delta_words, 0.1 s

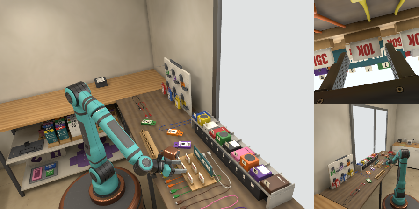R 36 907 925, 86 41 30, -33 0 94, 59. Camera 1759, -5 48 88, 99 11 0

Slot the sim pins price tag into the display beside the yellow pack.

R down 1 tipright 1 close 18
